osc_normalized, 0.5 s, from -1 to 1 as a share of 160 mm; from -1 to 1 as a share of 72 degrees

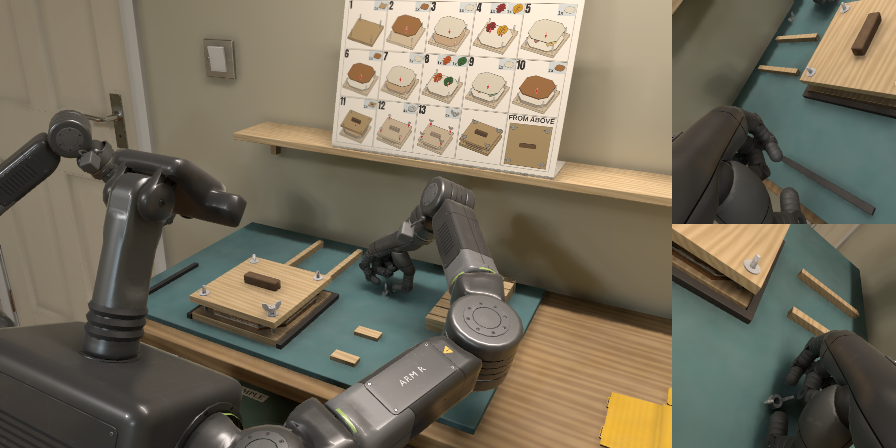R 681 -98 23, 0 0 -100, 14 99 0, 16, tips 17 25 106, 17 68 108, 7 44 75, -10 41 66, -21 39 59. L 495 309 130, 0 0 -100, -82 57 0, 16, tips 17 -25 107, 17 -68 108, 6 -44 74, -10 -40 66, -21 -39 59. Base. Camera -238 -512 578, 80 46 -39, 49 -87 -1

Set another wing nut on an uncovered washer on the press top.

[0.002, 0.004, -0.095, 0.000, 0.000, 0.000, 0.66, 0.000, 0.000, 0.000, 0.000, 0.000, 0.000, 0.000, 0.000, 0.000, 0.000, 0.000, 0.000, 0.000, 0.000, 0.000, 0.000, 0.000, 0.000, 0.000, 0.000, 0.000, 0.67, 0.000, 0.000, 0.000, 0.000, 0.000, 0.000, 0.000, 0.000, 0.000, 0.000, 0.000, 0.000, 0.000, 0.000, 0.000, 0.000, 0.000, 0.000]
